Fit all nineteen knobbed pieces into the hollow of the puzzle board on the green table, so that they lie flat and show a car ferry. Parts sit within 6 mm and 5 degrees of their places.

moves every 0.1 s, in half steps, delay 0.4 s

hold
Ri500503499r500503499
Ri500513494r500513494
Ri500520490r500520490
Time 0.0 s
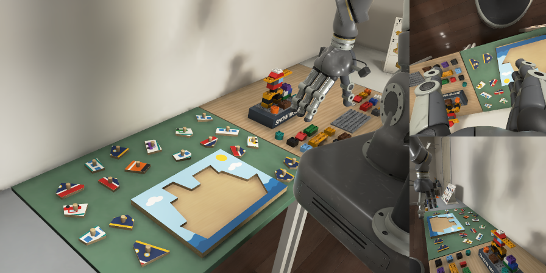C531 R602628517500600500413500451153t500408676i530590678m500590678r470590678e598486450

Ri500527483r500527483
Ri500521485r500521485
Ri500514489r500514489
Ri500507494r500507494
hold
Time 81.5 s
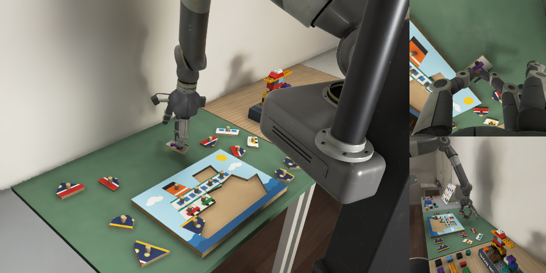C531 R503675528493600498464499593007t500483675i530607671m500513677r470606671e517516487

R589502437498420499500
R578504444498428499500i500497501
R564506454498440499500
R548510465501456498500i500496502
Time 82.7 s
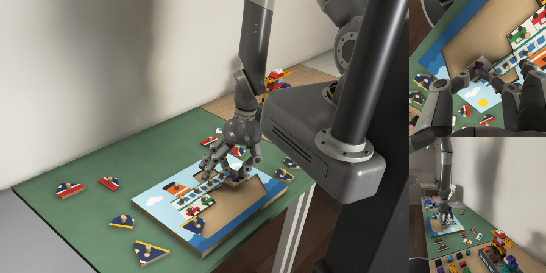C531 R544680500500600493400500491007t500483675i530596676m500513677r470600675e547512510

hold
R500504500
R497506503500502500500
R497510503
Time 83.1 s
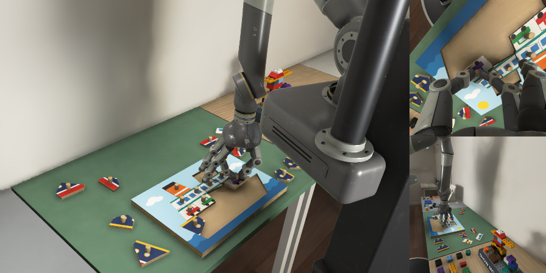C531 R543681500500600493400500492007t500483675i530596676m500513677r470600675e547513510

R500512500
R500512500
R499508504
R498506506
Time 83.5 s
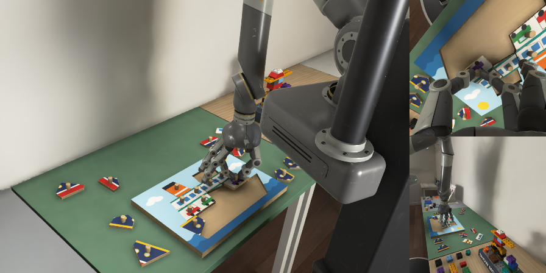C531 R543682500500600493400500493007t500483675i530596676m500513677r470600675e546515511

R496504507
R496502505
R499500504
hold
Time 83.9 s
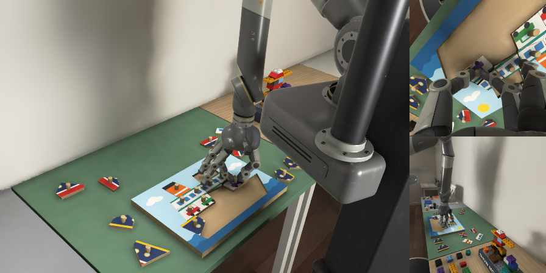C531 R543684501500600493400500493007t500483675i530596676m500513677r470600675e546517512

hold
hold
Rt500504499m500493498
Rt500500501m500499500
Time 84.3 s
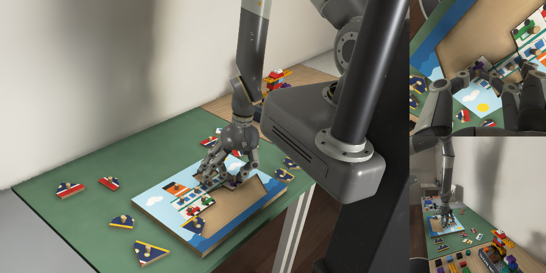C531 R542685502500600493400500492007t500483675i530596676m500513677r470600675e546517512

Rt500499500m500501500
Rt500498500m500503500
Rt500496499m500504499
R500498500t500491500i500508496m500509500r500507496
R500490500t500488500i500517490m500513500r500514491
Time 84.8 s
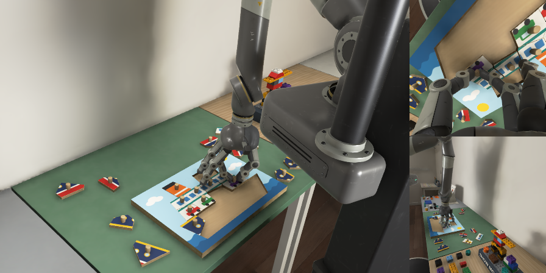C531 R542684502500600493400500493010t500482676i530596676m500515678r470600675e546517512

R499482502i500522486r500518487
R499474508502502501500r500516488
R501468522502506501500i500512491r500512491
R501470547500514500500i500508494r500507494
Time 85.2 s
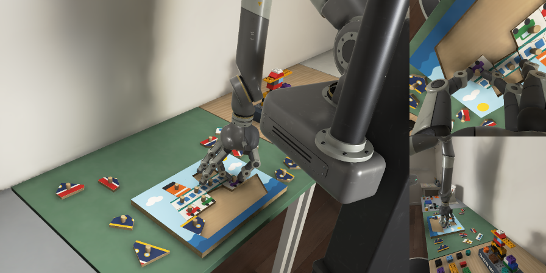C531 R542684502500600493400500493026t500474676i530603672m500523678r470606671e546516511

R500478570500520500500r500503497
R500488595503528499500i500502498
R500496614503532499500e487510500
R499500622503534499500i500502498r500503497
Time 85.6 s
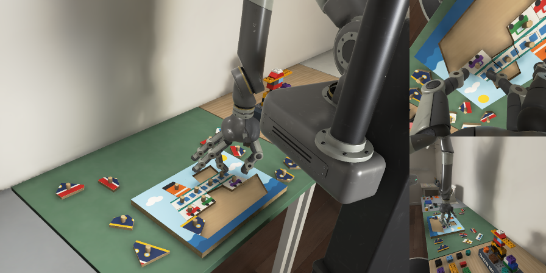C531 R542677507500600494400500498038t500469676i530622659m500529678r470624658e548510509

R499500622503536499500i500504496r500503497
R499500622504536499500r500503497
R499500622504534499500r500503497
R499500622504534499500
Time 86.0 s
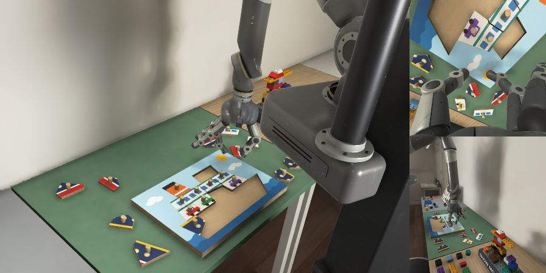C531 R542676531499600496402500521038t500469676i530621660m500529678r470619662e546511509

R500500618504534499500i500503497r500505496
R500504606503530499500
R500510589503526499500r500506495e489558515
R499516565504518499500r500505496e493552515
